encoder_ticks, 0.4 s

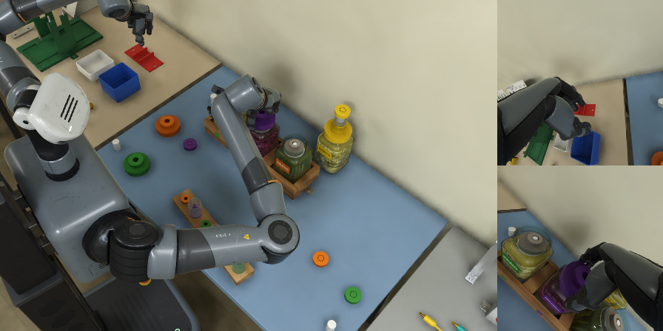R joints 68 41 -55 111 51 -83 56, 583 19 168, 1 -1 -100, 93 36 1, 70, tips 18 4 124, 27 90 125, 6 90 125, -14 43 56. L joints 117 122 -98 120 -103 87 -116, 443 414 251, 1 0 -100, -70 -71 -1, 33, tips 17 -22 124, 26 -72 125, 6 -72 125, -13 -40 67. Torso joints 550. Base. Camera -1 -706 1207, 35 47 -81, 81 -58 1
2825,2520,1426,3316,2628,1102,2684,70,18,4,124,27,90,125,6,90,125,-14,43,56,3383,3432,937,3411,874,3042,723,33,17,-22,124,26,-72,125,6,-72,125,-13,-40,67,550,0,0,2048

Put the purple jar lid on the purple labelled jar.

2937,2379,1329,3197,2581,789,3198,55,19,17,124,26,83,125,6,82,123,-14,43,56,3383,3432,937,3410,875,3041,722,33,17,-22,124,26,-72,125,6,-72,124,-13,-40,67,550,0,0,2048
